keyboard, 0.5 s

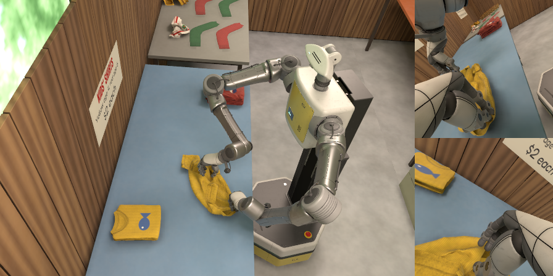R 67 1484 1097, -1 100 0, -95 -1 32, 28, tips 15 29 134, 25 73 135, 7 73 135, -11 74 131. L 206 1507 923, -2 100 6, 37 7 -93, 0, tips 19 -50 133, 28 -56 136, 5 -40 129, -11 -51 131. Base. Camera 1590, 3 74 67, 100 -4 0

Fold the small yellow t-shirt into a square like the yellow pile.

R> d17 f29 s18 e13 l1
